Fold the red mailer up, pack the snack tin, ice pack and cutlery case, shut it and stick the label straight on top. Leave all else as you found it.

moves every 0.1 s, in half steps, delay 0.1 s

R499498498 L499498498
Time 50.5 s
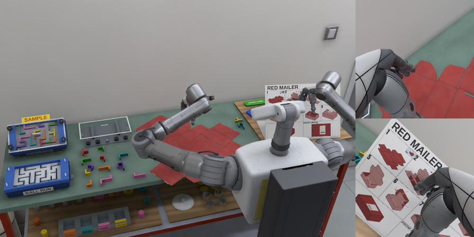C535 R672762660500600500474500597104t509490633i525612635m507613635r489613631e731768593 L523777659500600500526500403104t509510633i525388635m506387635r489387631e469760576

Li499500500m500502500
Li497500500m499521498r499511501
Li494500500m498547484r499545493
Li493500500m500558458r500563468
Lm501542454r501554444
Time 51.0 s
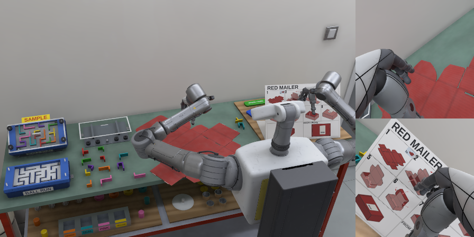C535 R672762660500600500474500597104t509490633i525612635m507613635r489613631e731768593 L523777659500600500526500403089t509510633i520388635m505423626r487418629e469760576

Li497500500m502518467r502525450
hold
Lm500501493
Lm500500495r500500497
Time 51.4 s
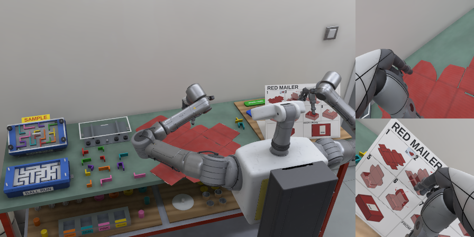C535 R672762660500600500474500597104t509490633i525612635m507613635r489613631e731768593 L523777659500600500526500403074t509510633i516388634m507453585r489457573e469760576

Ri499500500m500498500
Ri497500500m499479498r500489501
Ri494500500m498453484r499455493
Ri493500499m500442458r499437468
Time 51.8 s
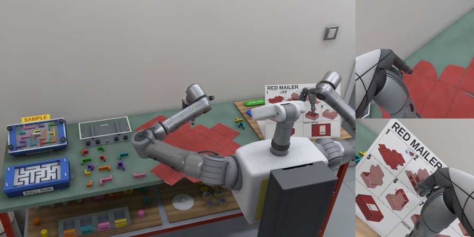C535 R672762660500600500474500597099t509490633i523612635m506599634r489606632e731768593 L523777659500600500526500403074t509510633i516388634m506453581r489457571e469760576

Rm501458454r500446443
Rm502482467r501475449
Rr501494476
Rm500499493r501499493
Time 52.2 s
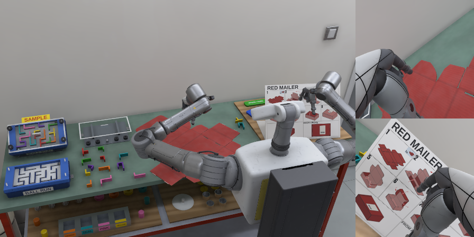C535 R672762660500600500474500597073t509490633i517612634m506547586r488543576e731768593 L523777659500600500526500403074t509510633i516388634m506453581r489457571e469760576

Rm500500495r501501497
B499501500
B494508500
B486519501
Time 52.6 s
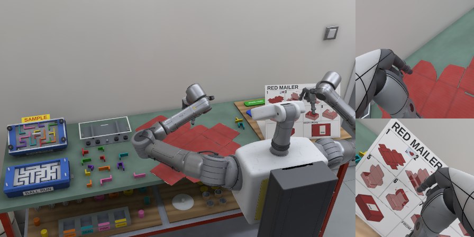C535 R672762660500600500474500597073t509490633i517612634m507547581r490544572e731768593 L523777658500600500526500403074t509510633i516388634m507453581r489457571e469760576

B478530501
B472539501
B468545501
B466548501
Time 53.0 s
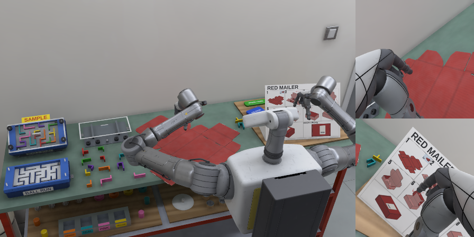C535 R660761646500600500474500597073t509490633i517612634m507547581r490544571e721767582 L511777644500600500526500404074t509510633i516388634m506453581r489457571e459760564

B466547501
B468543502
B473537502
B480528501
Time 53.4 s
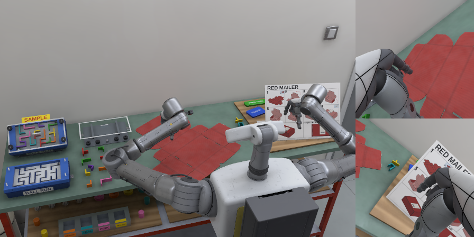C535 R643761627500600500473500596073t509490633i517612634m507547581r490544571e705768562 L494777624500600500527500404074t509510633i516388634m506453581r489457571e443760544

B488517500
hold
hold
hold
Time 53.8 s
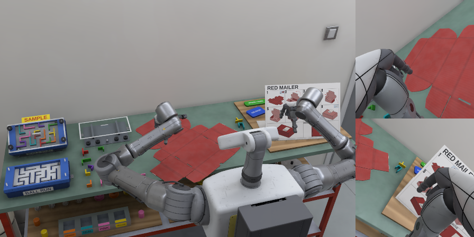C535 R638761622500600500473500596073t509490633i517612634m507547581r490544571e698768555 L489777619500600500527500404074t509510633i516388634m507453581r489457571e437760536

hold
hold
R496494493
hold
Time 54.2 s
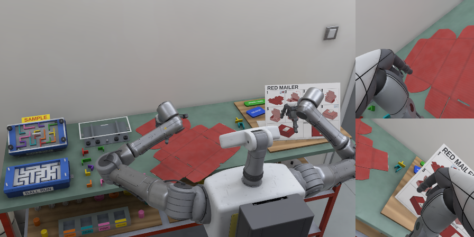C535 R639761622500600500473500596073t509490633i517612634m507547581r490544571e699768555 L490777619500600500527500404074t509510633i516388634m507453581r489457571e437760536

hold
hold
hold
hold
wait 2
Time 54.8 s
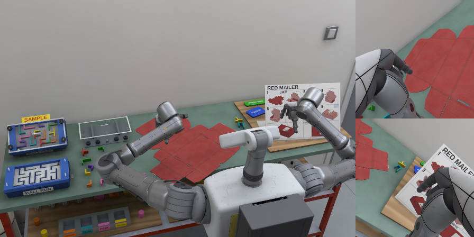C535 R639761622500600500473500596073t509490633i517612634m507547581r490544571e699768555 L490777619500600500527500404074t509510633i516388634m507453581r489457571e437760536

hold
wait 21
R456508508500488500500t500503501i499497501e498476514 L510502480502516499500t500497500i500505501
R413520519500476500500t501506501i499490502e481476536 L521506464505532497500t501494501i500508501
R398524522500472500500t502509500i500487501 L521508458507538496500t501491501i500510501
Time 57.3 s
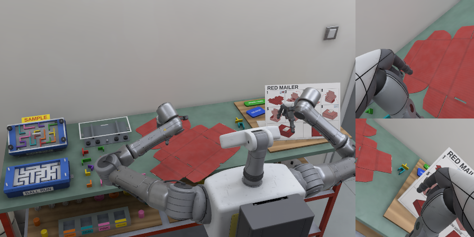C535 R633763624500600499468501595071t509491633i516611634m507547581r490544571e699766556 L492778616500600501519501402070t509508633i516391635m507453581r489457571e436760535

R395524524502472501500t502510500i500487500 L522508459507538496500t502490500i500510500
R397524524502472501500t501510500i500489498 L524508459507538496500t502490500i500510499
R398524522501472502500t502510498i500490494 L525508457506538495500t502490498i500511496
R398524522501472502500t502510494i500490491 L525508457506536495500t502490495i500510492
